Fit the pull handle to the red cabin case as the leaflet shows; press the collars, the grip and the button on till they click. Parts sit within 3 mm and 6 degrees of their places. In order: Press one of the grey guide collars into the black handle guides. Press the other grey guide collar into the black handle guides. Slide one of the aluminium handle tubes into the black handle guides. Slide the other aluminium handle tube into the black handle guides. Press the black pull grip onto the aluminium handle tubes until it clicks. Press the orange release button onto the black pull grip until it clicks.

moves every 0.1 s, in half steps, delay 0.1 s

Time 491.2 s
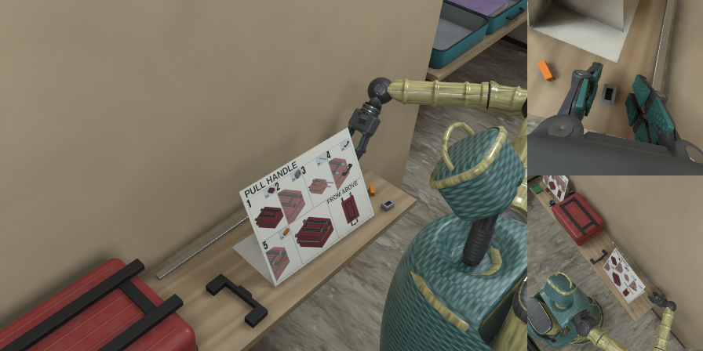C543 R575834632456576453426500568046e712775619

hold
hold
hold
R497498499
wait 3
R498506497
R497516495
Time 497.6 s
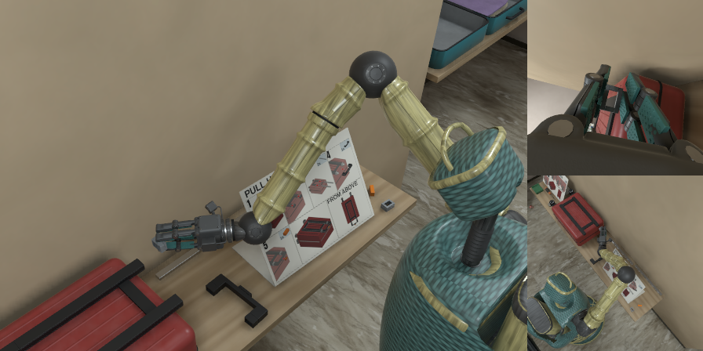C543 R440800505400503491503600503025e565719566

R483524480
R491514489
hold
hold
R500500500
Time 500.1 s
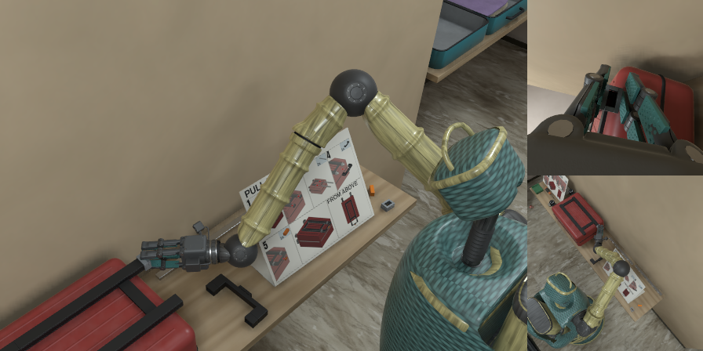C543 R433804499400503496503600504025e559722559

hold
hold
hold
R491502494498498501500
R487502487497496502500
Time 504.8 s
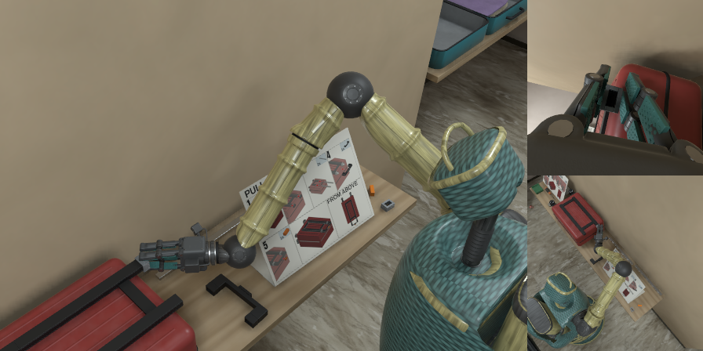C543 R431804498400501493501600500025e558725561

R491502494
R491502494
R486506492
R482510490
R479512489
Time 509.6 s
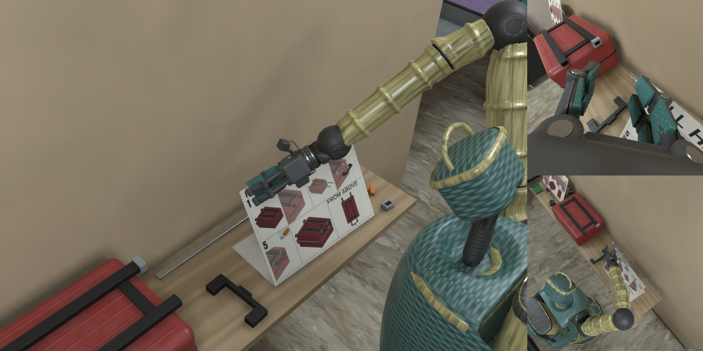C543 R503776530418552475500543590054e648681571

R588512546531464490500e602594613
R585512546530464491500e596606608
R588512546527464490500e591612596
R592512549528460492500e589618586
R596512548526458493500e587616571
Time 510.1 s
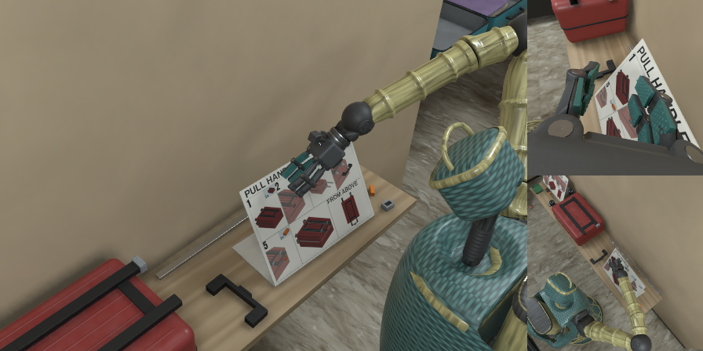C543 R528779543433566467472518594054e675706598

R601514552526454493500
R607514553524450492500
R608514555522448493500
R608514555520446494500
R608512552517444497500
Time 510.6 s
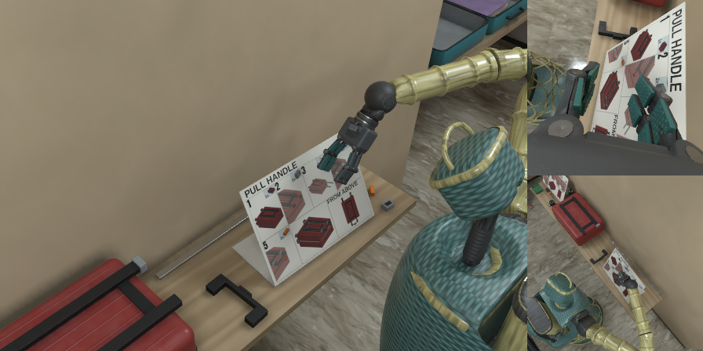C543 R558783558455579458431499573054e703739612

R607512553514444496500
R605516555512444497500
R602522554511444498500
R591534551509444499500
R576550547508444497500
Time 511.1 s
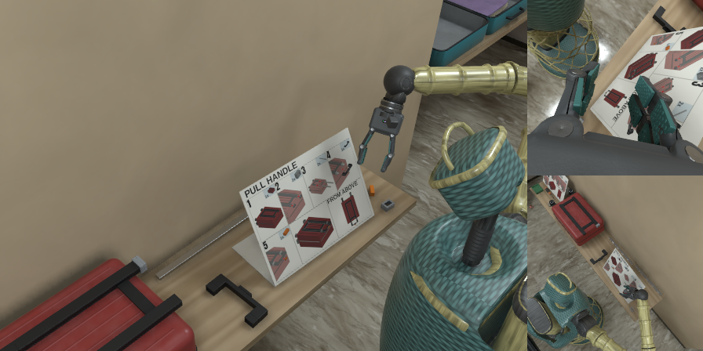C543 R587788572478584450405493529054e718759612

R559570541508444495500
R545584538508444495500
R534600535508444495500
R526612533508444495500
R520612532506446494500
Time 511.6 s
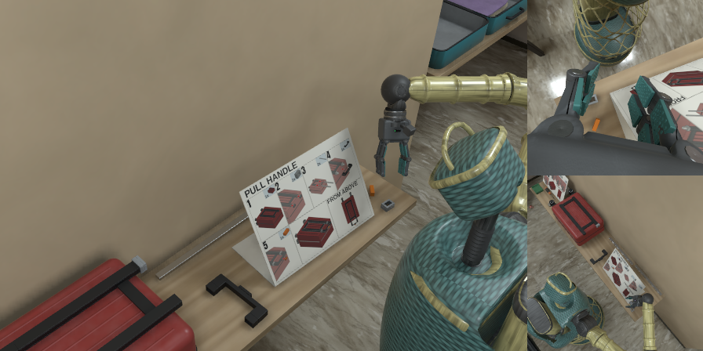C543 R600810582506587452403495478054e716764615

R518606529503450493500
R515590524501458494500
R513572520500466496500
R509550514500476496500
R507532507501484497500
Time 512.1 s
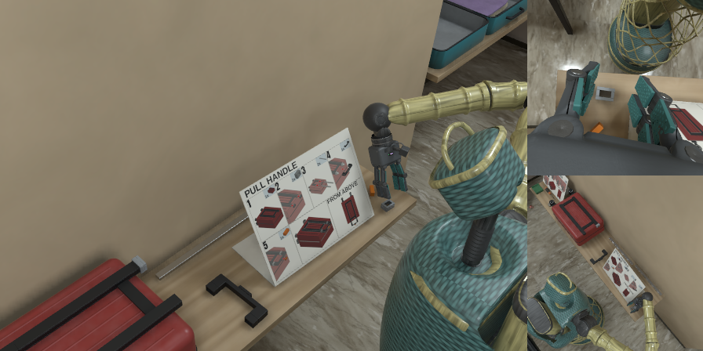C543 R605834589528587459418499442054e706765620

R502516503502492499500
hold
hold
hold
hold
R501508497
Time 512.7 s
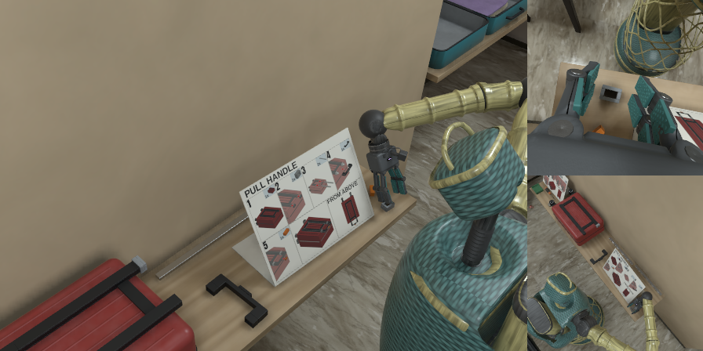C543 R605837590531587461421500438054e705765620

R501518497e499512503
R502530496500498500500
R503538493
R503534493
R501522497
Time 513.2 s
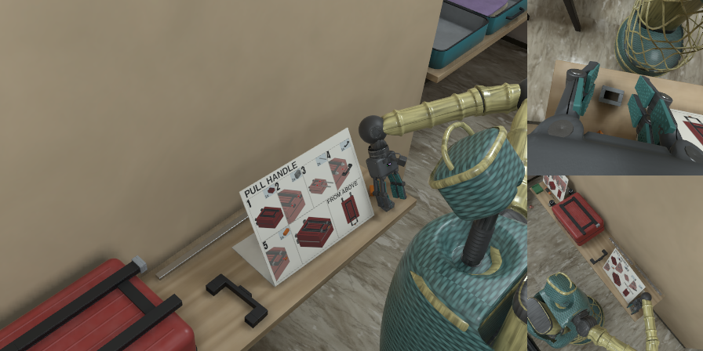C543 R606843589532586461422500437054e704767621

R499510498
hold
hold
hold
R500500500500500500460
R500500500500500500460
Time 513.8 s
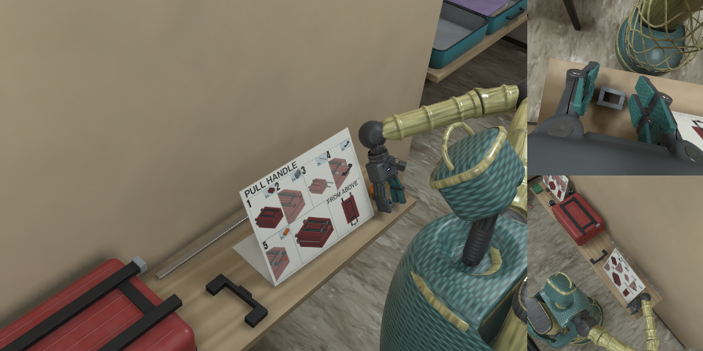C543 R606846589531587461422500437054e704768621

R500500500500500500460
R499500498500500500464
hold
hold
R500496500
R500490500
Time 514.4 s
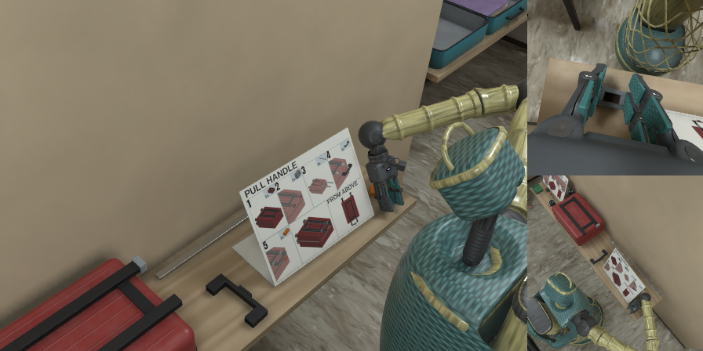C543 R606846589531587461422500437035e704768621

R502478499500500504500
R503462498499502510500
R507442496497504518500
R508426495495506527500
R503418489495504534500
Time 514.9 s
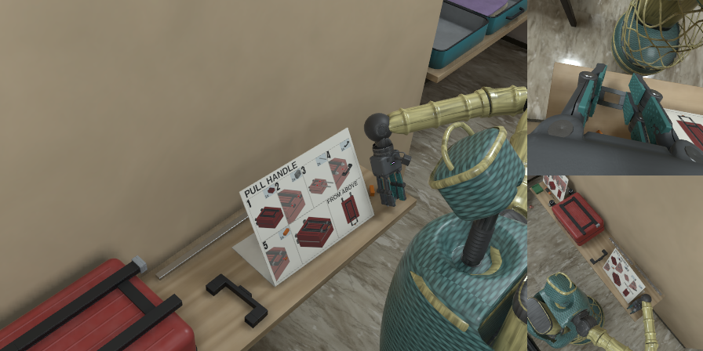C543 R607836589522589460421491439035e716771616

R492418479493500538500
R473428465491496539500
R454444453491492539500
R433460443493486535500
R415474433494480532500e449462525
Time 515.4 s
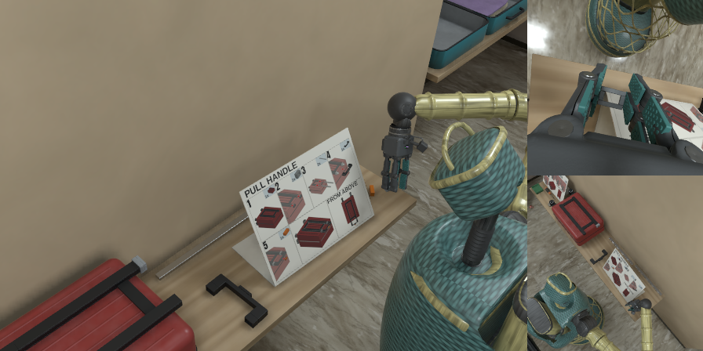C543 R600818580492589455432462438035e723773612

R404484426496476531500
R401488425497476530500
R400488423497476530500
R400488423498478530500
R400488423500478531500
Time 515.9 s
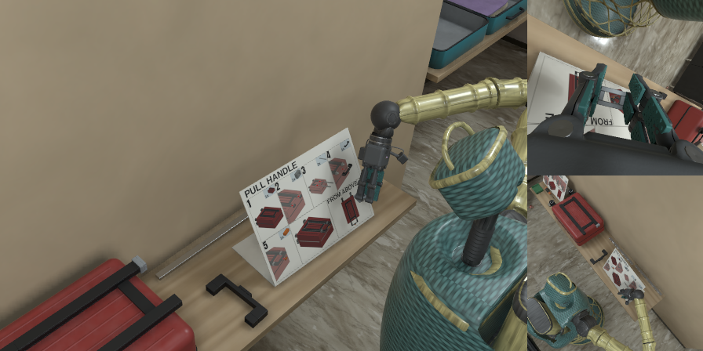C543 R575814561480584450459446426035e700758620

R401488425501478532500e397468524
R400488423501478532500
R401488425500478531500
R400486423501478532500
R400488423501478532500
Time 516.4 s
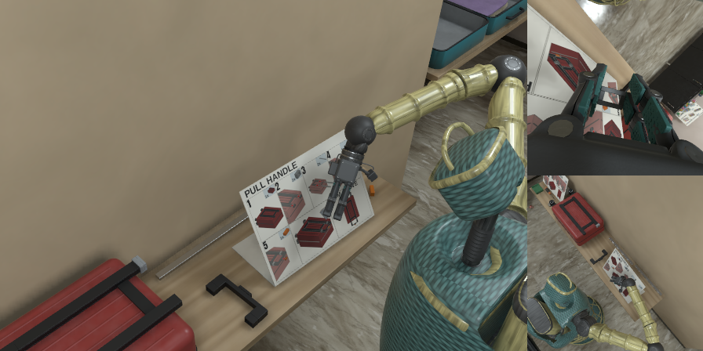C543 R551810544470579446488441420035e677750625

R400488423504480533500
R400488423504480533500
R402486422504480533500e381494494
R401490425504482533500e382496489
R401490425506482532500e384490481
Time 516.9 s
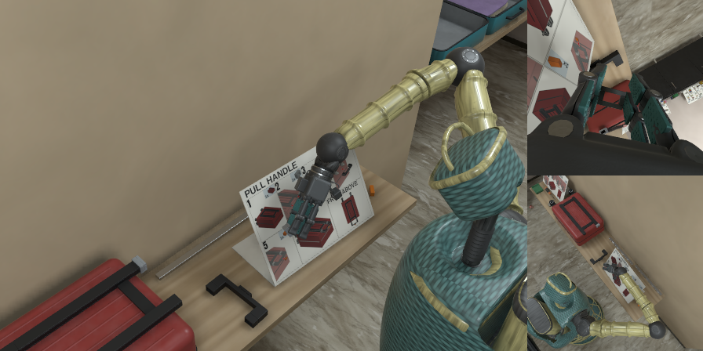C543 R522806522459570442523446419035e638745624

R402488422507482533500e384488473
R401486421507482533500
R402488422507484533500
R402492422510484534500
R403494421512484535500
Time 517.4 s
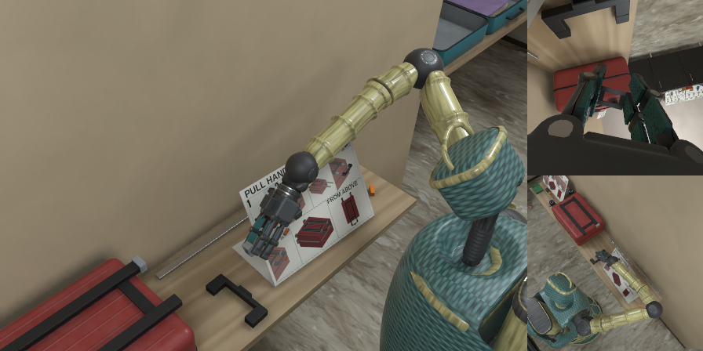C543 R498803504450562439548461421035e614742618

R405498420512484535500
R409502423514486534500
R423508433514488529500e419434409
R446508449510492520500e445436419
R463508464506496513500e461444430
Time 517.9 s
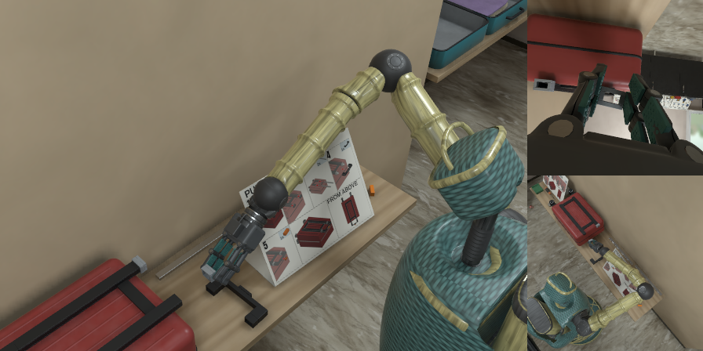C543 R473803483442553439567489427035e586729596

R468508471507496512500e466464446
R466512469506496510500e461506472
R466512469505496508500e461536494
R475510478504498507500e467542504
R484506486e479536508
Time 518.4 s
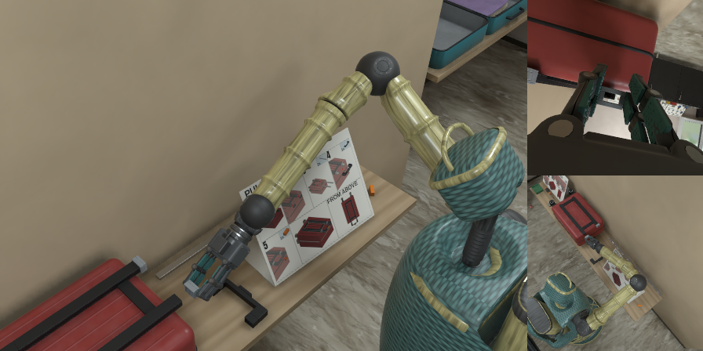C543 R464806475439551439571500429035e576730588

R493502493e490520506
hold
R500500500
hold
hold
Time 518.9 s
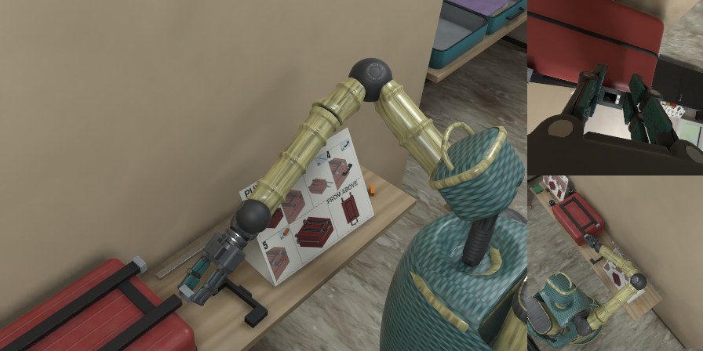C543 R463807474439551440570501429035e575732589

R499500498
R496502498497498502500
R491504496495496503500
R486506497493494504500
R488504496493494504500
R491502494
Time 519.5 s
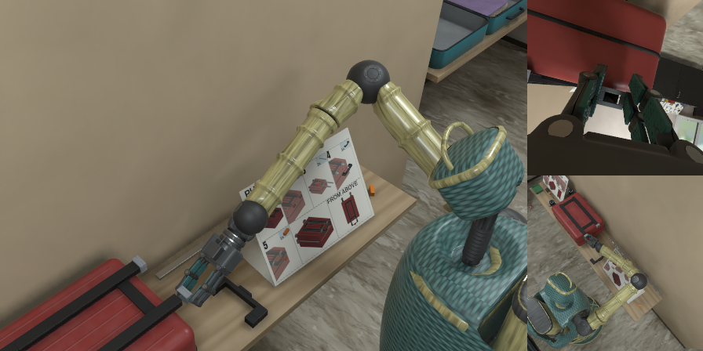C543 R461808473439548436572500431035e573734589

R492500495
R494498494
R496498493
R500496496
R499496494
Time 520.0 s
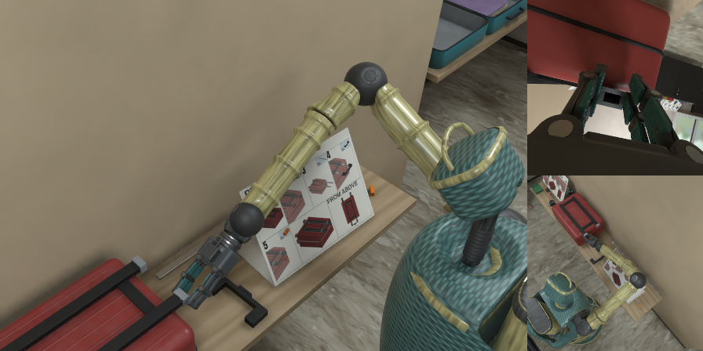C543 R459808472440546435573499432035e572735588

R500496493
R500494493
R499498494503502498500
R501498497505504497500
hold
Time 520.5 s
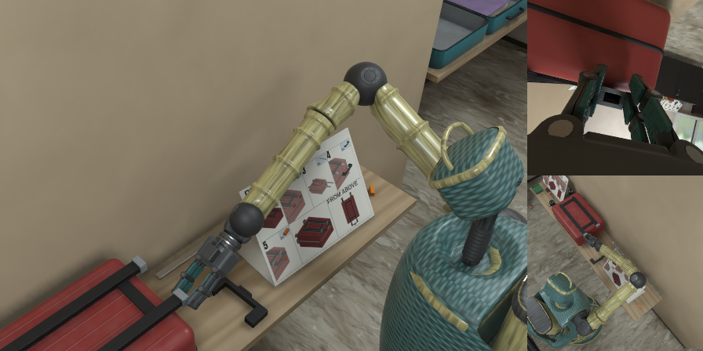C543 R459807471439548437572500431035e571734587

hold
R495500492502502496500
R489502486504504495500
R489502486
R492506491
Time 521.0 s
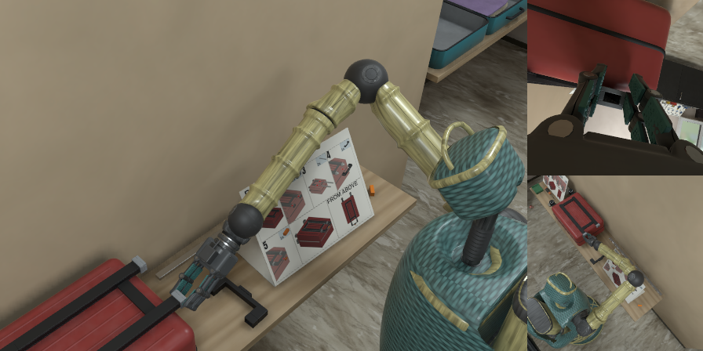C543 R458807469439551439570500429035e570730583

R487512487
R481518481
R479522478
R476526477
R478526476
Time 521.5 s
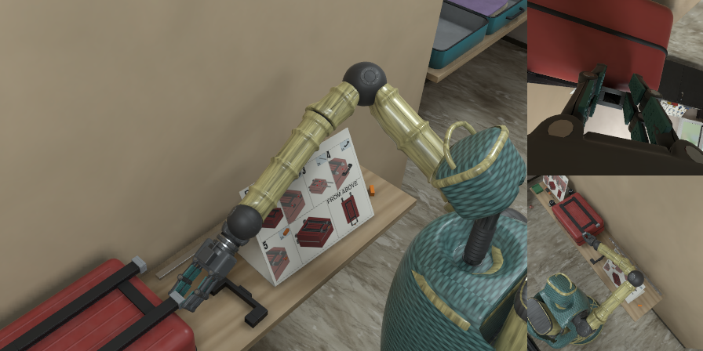C543 R457807469438550439570500429036e569733584

R479526478502500496500
hold
hold
R488526489
hold
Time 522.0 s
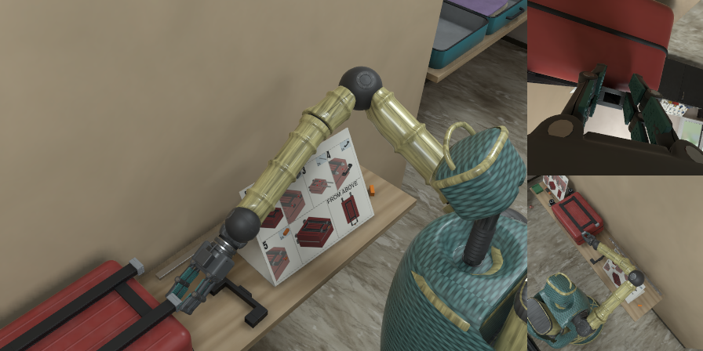C543 R456807467438549439570500429035e567736585

R488524489
R492514491
R497504495e504446462
R502500499e508448467
R505498504e509454473
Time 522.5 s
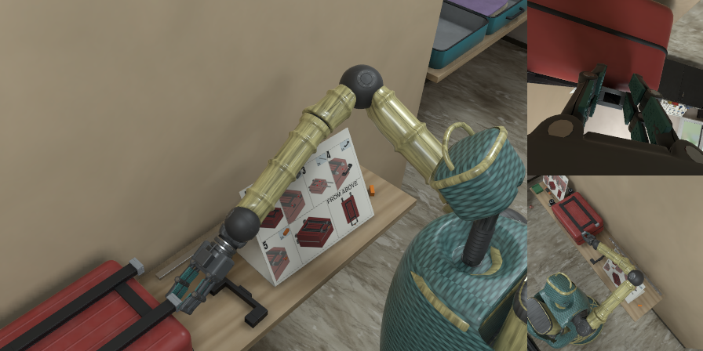C543 R456807467438550439570500429035e568733583

R507498503e507466481
Re507474484
R506498506e507478489
hold
hold
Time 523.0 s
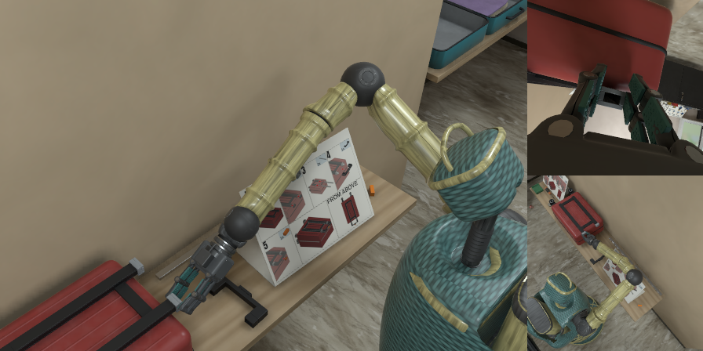C543 R456807467439551439571500429035e569730581

R504500502
R502500499500500500521
hold
R500502500
hold
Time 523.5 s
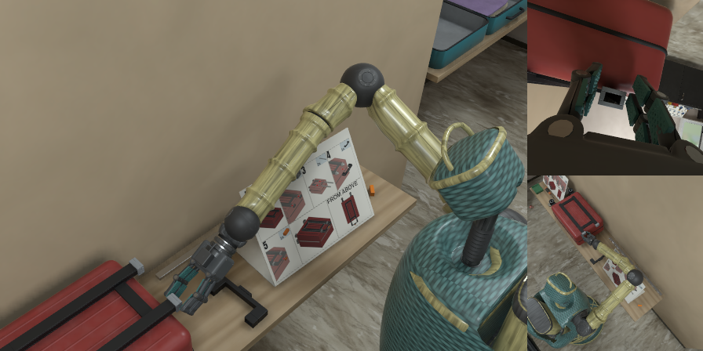C543 R456807468439550439570500429057e569732582

R502500499
R505498504
R508494509499500498500
R516494514498502497500
R523494518496506493500
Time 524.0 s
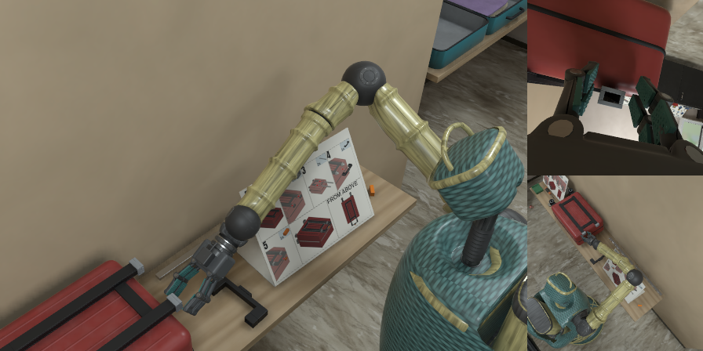C543 R457806469439551439570499429057e570728581

R531502530494512487500
R537506536491518482500
R546518535489526474500
R547526541485534469480e527556561
R543530542482538467500
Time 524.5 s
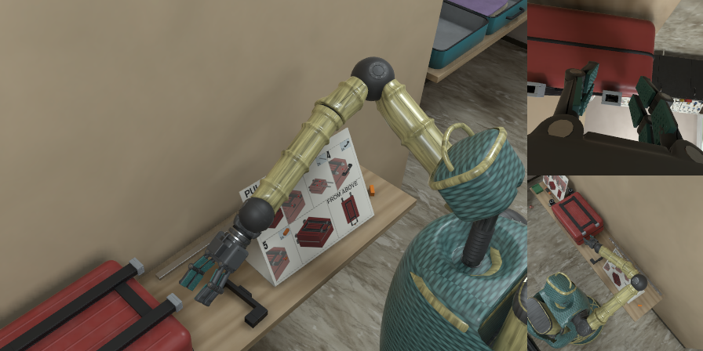C543 R466807476438555444558485420057e577733592

R534530540480540465481
R521524534480542465500
R509520530482542467500e504512510
R495514529482544467500e496508500
R485508528482546467500e489498490
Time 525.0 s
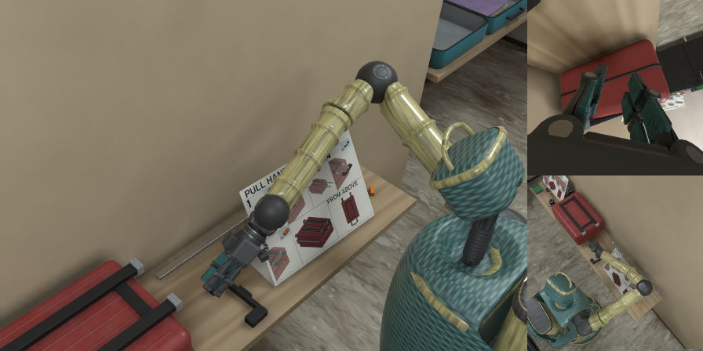C543 R474814486438565457516457411033e582742601

R477504524483546468500e485492483
R474504523484546470500e483490480
R473504524485548472500e482488478
R473502524486548474500e481486477
R473502524485550476500e480484475
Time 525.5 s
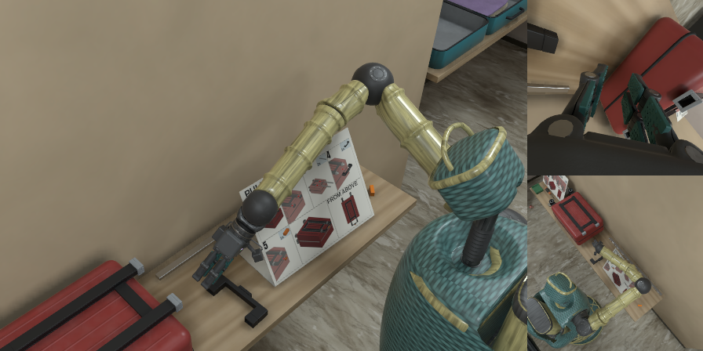C543 R468816494443577471465445424033e578741597

R474502526486552478500e480482472
R474502526487552480500e479482471
R475504525487552480500e479484471
R475506528487554482500e479486471
R474508530488554484500e481490474
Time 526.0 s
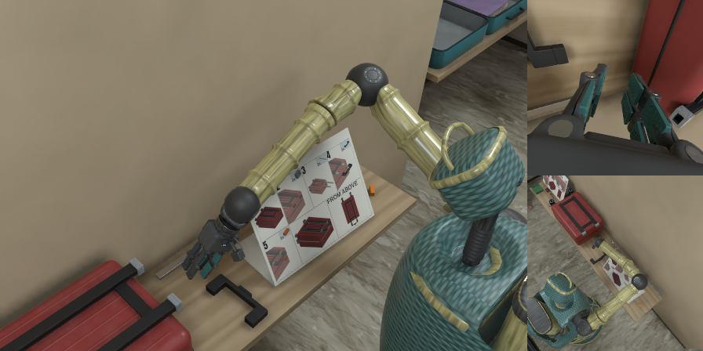C543 R461817501449585486425448459033e573737590

R476514536485552483500e483498480
R477522543485552483500e484506489
R480532548482552483500e483518496
R481538552481552481500e488524503
R482540558481550481500e490528506
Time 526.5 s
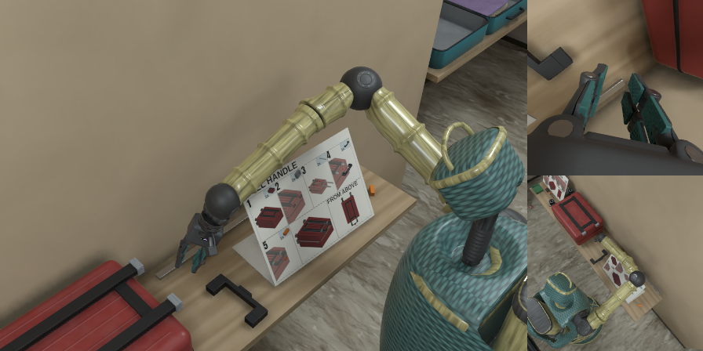C543 R454823513460592496409461514033e568740587

R482542561482550483500e489532509
R482542558482550483500e488532507
R485540555485548483500e488528503
R486534546489540486500e488522500
R490526537493532488500e490518499
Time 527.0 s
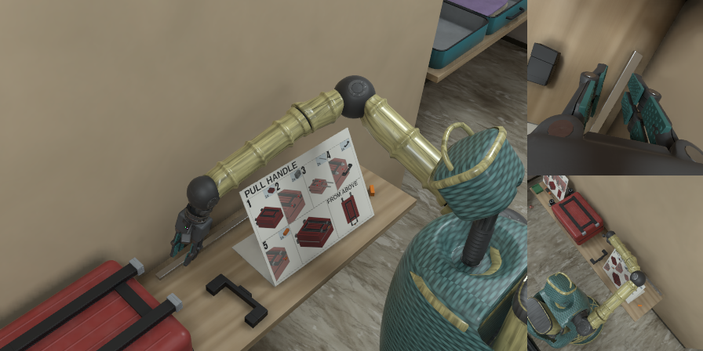C543 R450833527473596496419480555033e565746589

R493518526495522492500e492512498
R496512517499514494500e494508499
R498504508501508497500
hold
hold
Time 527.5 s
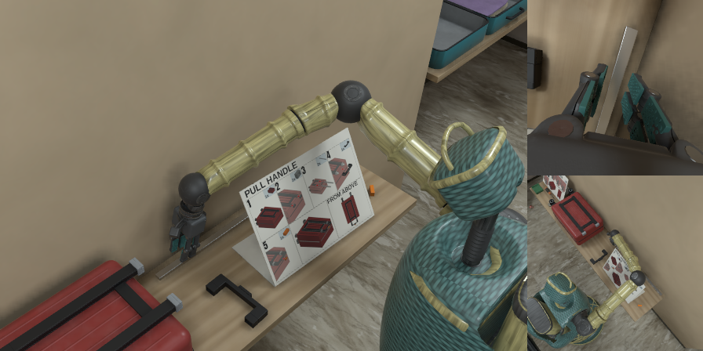C543 R448838533480598496430488571033e563750588

hold
R497506499
R494516501
R492530503
R492538505
R493538504501498502500e493526504
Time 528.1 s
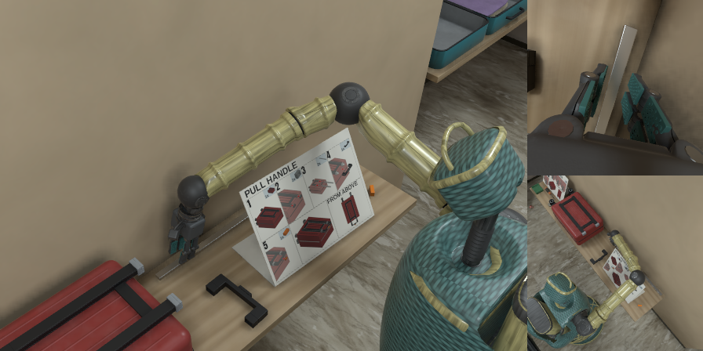C543 R447842534479598497430488571033e561752588

R497532502
R498522501
R500510500
hold
hold
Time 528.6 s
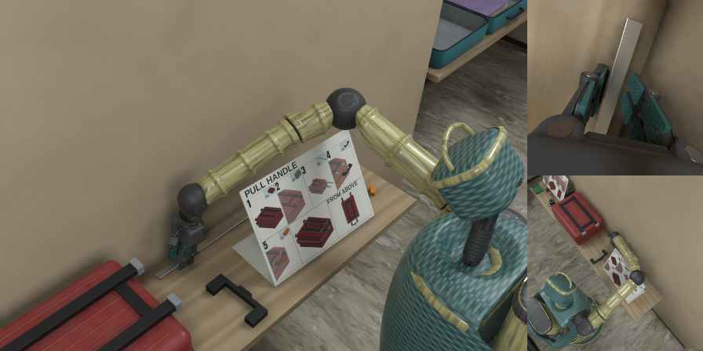C543 R446848535479598497430487570033e561755588

R499502498
R499500498501500502467
hold
hold
R500500500
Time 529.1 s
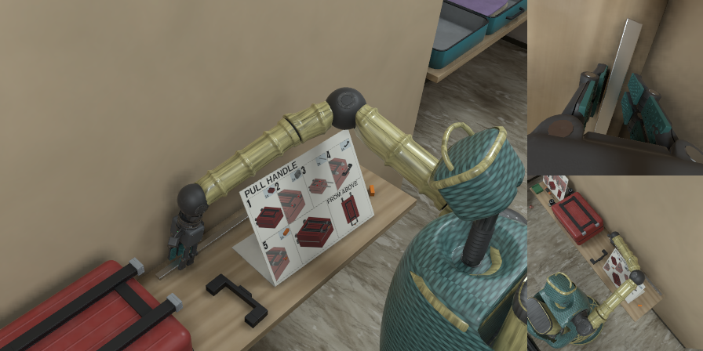C543 R446848534478598497430486570033e560755588

hold
hold
hold
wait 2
R502494499
R502486496
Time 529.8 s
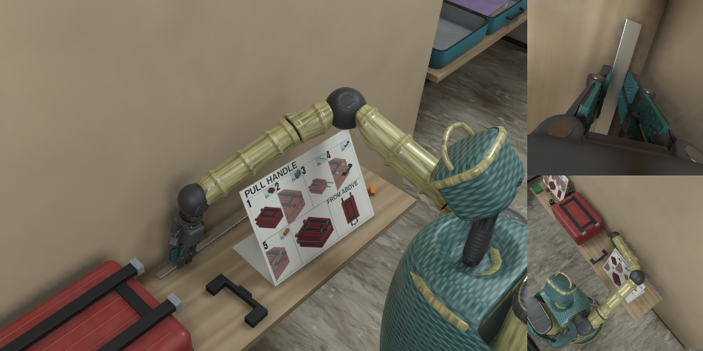C543 R446848534478598497430486570021e561755588

R505468492502498499500
R509452487505498497500
R511432479508498495500e501458478
R512416474512496493500e500448469
R516402469514496489500e496436455
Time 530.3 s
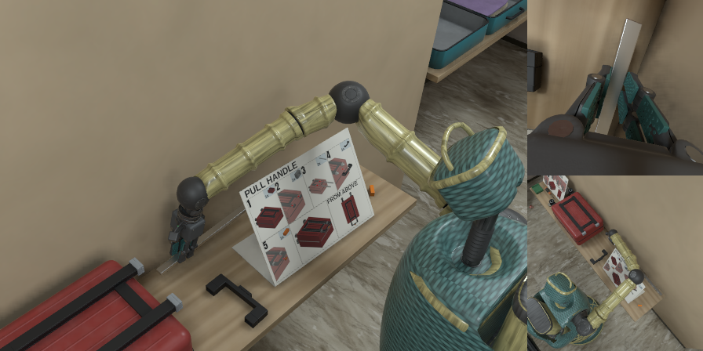C543 R448835531480598501429485568021e562748586

R517392463518494487500e495428444
R518386461520494487500e493428436
R517384459520494487500e494428430
R518388458519494486500e496434429
R522392456518494487500e498440433
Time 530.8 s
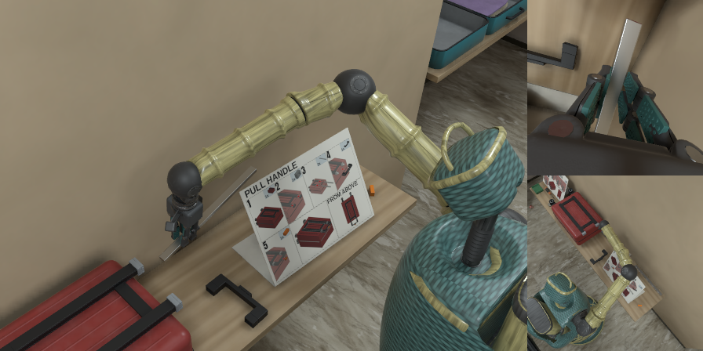C543 R453806521491598516424483562021e561729571

R531406452512498490500e505446445
R541426446507500493500e513452461
R552454437497502499500e522462486
R557482429488504507500e530472510
R562512426479508511500e532488532
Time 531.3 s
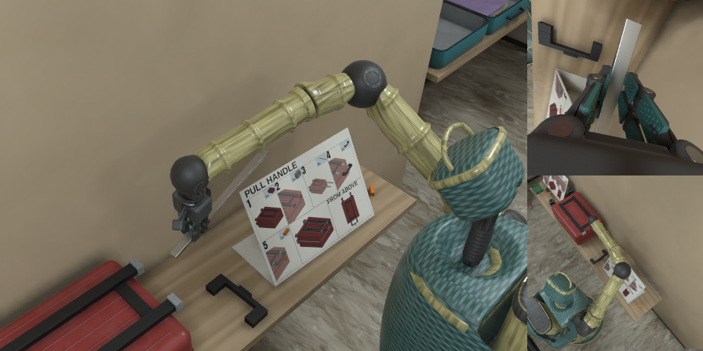C543 R465786504494598520423482561021e566714561

R559532425472510515500e530502545
R545546429470508516500e520514544
R529548437474506514500e509520537
R513540449479504511500
R504532462485502507500
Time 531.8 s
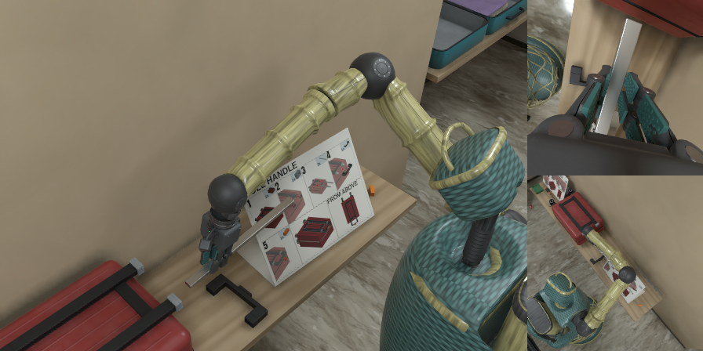C543 R475797486481598499429487570021e570716569

R498520478492500503500
R494512490
R495506496
hold
hold
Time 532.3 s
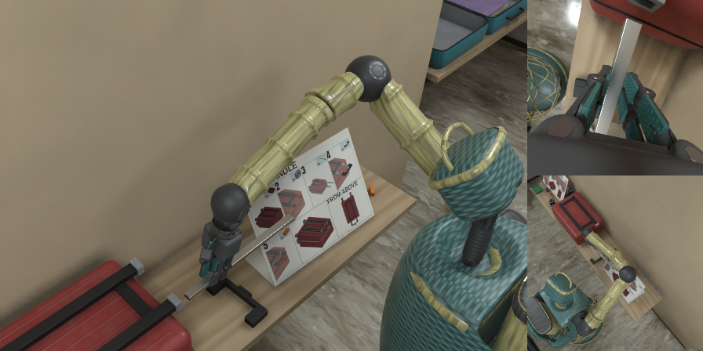C543 R474800483480598496430489570022e569718569

hold
hold
R492498495500502500500
R485496491
R481496488501502502500
R482498490
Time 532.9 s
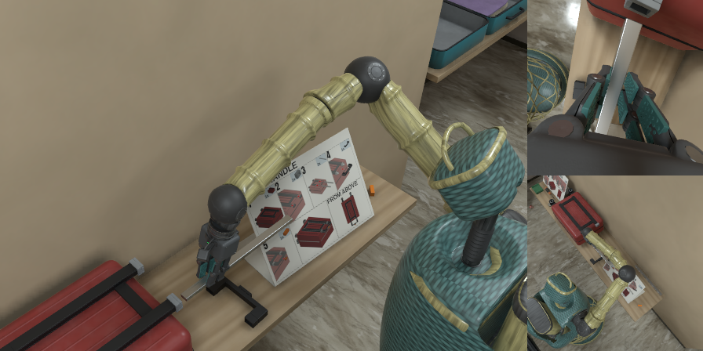C543 R472799482479598496430488571022e567718567

R487498491
R493498493
R493498493
R493498493e491508496
hold
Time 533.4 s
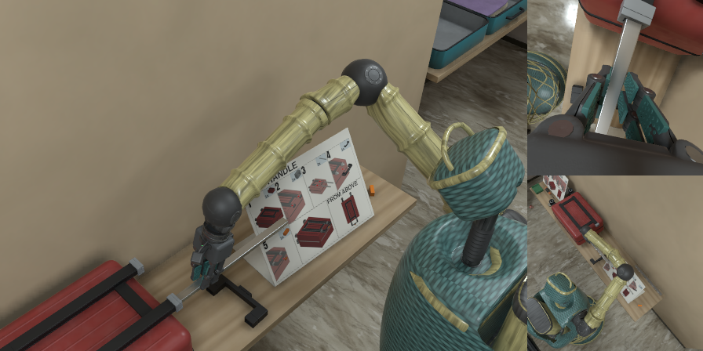C543 R469799480479598496431488571022e566718565

hold
hold
R499500498
R495500496
R491500489
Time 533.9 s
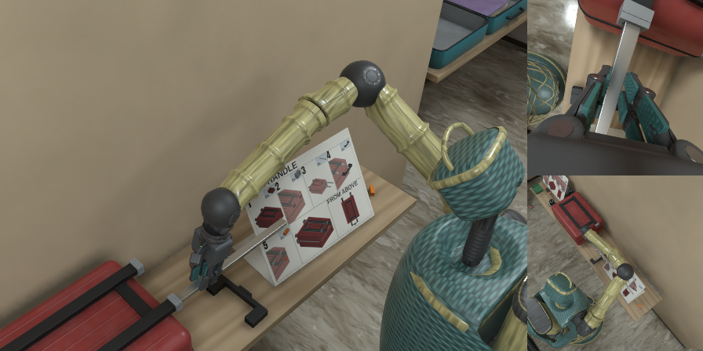C543 R469799479479598496431488571022e565719565

R485500483
R479500478
R474500474
R474500474498500501500
R475502475e480512484
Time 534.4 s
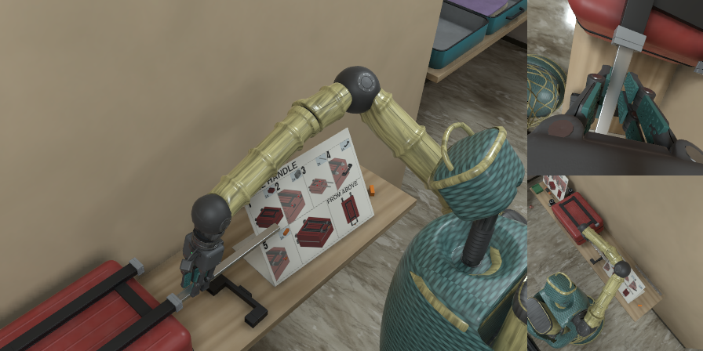C543 R463799474479598496431488571021e561719559

R482500483498500504500e486510490
R491500489e494506494
R497500495e498502497
hold
hold
